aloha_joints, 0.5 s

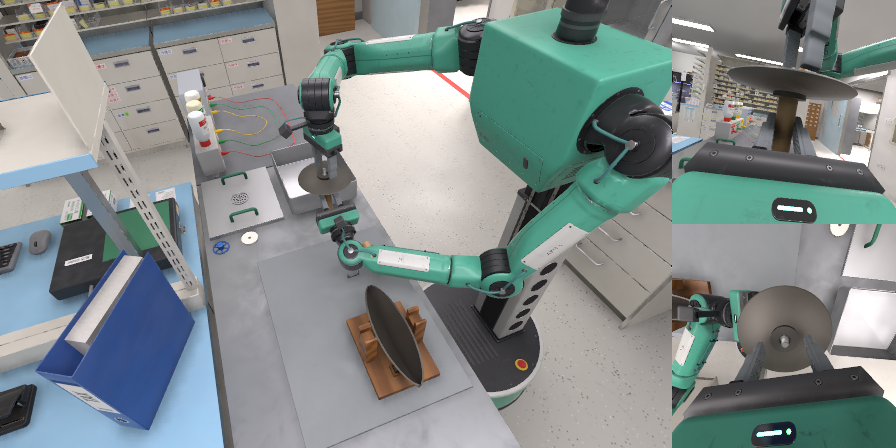R joints 75 44 -71 111 -97 102 49, 540 -199 331, -1 1 -100, 26 -97 -1, 58. L joints 20 -8 -31 72 -62 60 -100, 543 -204 253, 0 -92 38, -100 0 1, 25. Torso joints 831. Base. Camera 751 574 942, -20 -67 -72, -94 34 -6
[0.354, -0.139, -0.539, 1.251, -1.080, 1.041, -1.743, 0.22, 1.305, 0.776, -1.233, 1.944, -1.689, 1.772, 0.860, 0.52, 0.831, 0.000, 0.000, 0.000]

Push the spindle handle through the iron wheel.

[0.421, -0.159, -0.516, 1.155, -1.055, 1.072, -1.765, 0.00, 1.266, 0.889, -1.171, 2.174, -1.661, 1.683, 0.775, 0.52, 0.831, 0.000, 0.000, 0.000]
